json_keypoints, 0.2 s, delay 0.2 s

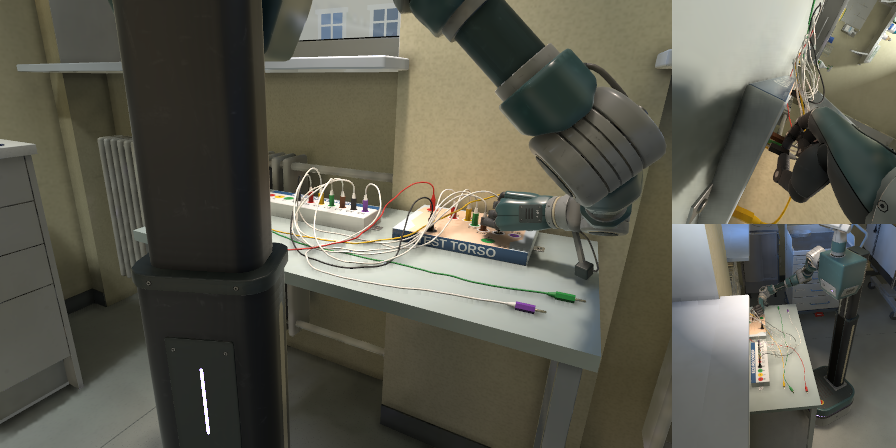R 397 -430 58, 95 10 -29, -11 99 -1, 0, tips 17 36 105, 19 57 109, 6 45 62, -10 43 56, -22 42 51. Base. Camera -495 -178 338, 94 10 -32, 11 -99 1
{"arm": {"points": [282.3, -442.4, 92.7, 397.7, -440.1, 58.5, 395.5, -420.2, 58.2], "thumb": [17.1, 36.1, 105.5], "index": [18.5, 57.3, 108.7], "middle": [6.4, 45.0, 62.4], "ring": [-9.8, 42.6, 55.6], "little": [-22.1, 42.0, 50.8]}, "base": [0.0, 0.0, 0.000]}

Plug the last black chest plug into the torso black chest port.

{"arm": {"points": [279.2, -443.2, 76.5, 394.5, -441.0, 41.8, 392.3, -421.1, 41.5], "thumb": [20.5, 57.7, 90.7], "index": [23.6, 34.1, 89.6], "middle": [6.4, 44.8, 62.6], "ring": [-9.9, 42.7, 55.4], "little": [-21.5, 41.4, 51.0]}}
